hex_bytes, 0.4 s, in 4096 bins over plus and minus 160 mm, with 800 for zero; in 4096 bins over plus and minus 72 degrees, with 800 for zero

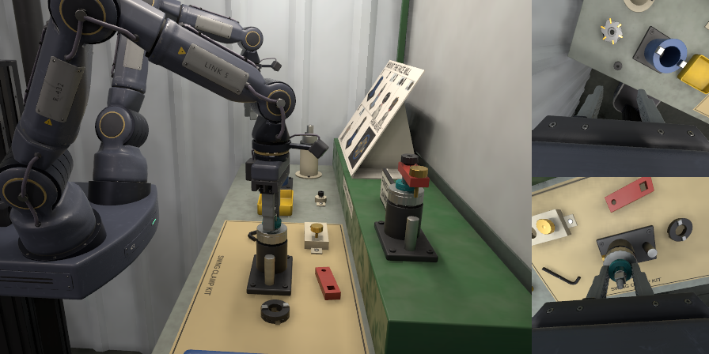R 11 330 752, 0 100 0, -24 0 -97, 35. L -47 236 1341, 0 100 0, 30 0 -95, 53. Base. Camera 442, 0 31 95, 100 0 0

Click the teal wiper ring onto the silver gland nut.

805803837800800800FF68037FF80280080080084C800800800
